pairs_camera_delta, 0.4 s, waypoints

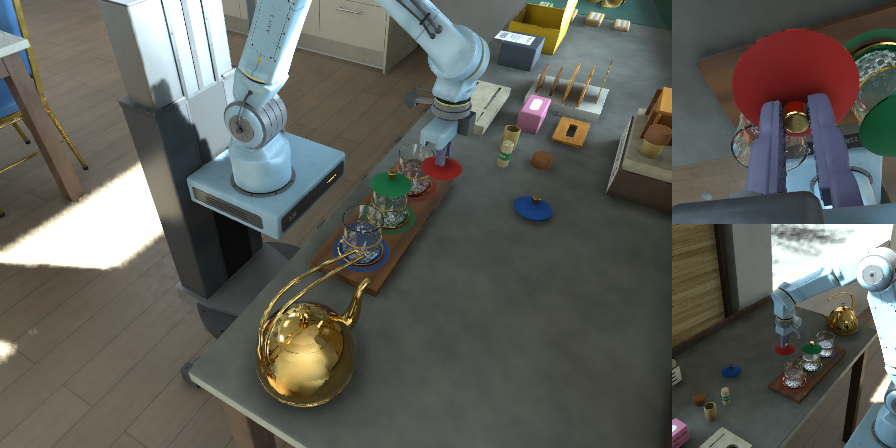R 212 -136 907, 3 75 66, -57 55 -61, 14. Camera 660, 1 -73 -68

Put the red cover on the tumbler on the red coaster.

position x=-36 y=-53 z=+42 rotation rx=+0.3 ry=-4.7 rz=-3.8 grip=-14
